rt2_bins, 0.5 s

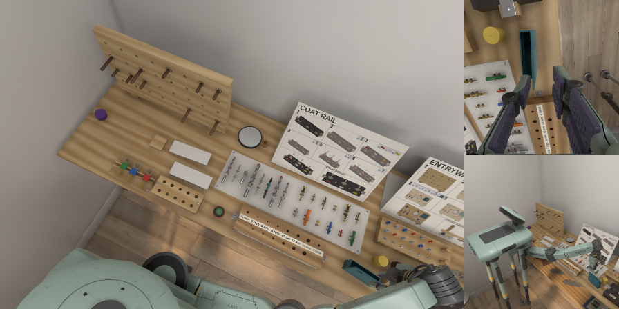R 497 -597 192, 0 0 -100, -99 15 0, 30. Base. Camera 294 -111 1100, 39 11 -92, 43 -90 7

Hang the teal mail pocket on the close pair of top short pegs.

0 128 128 128 128 128 128 192 140 128 128
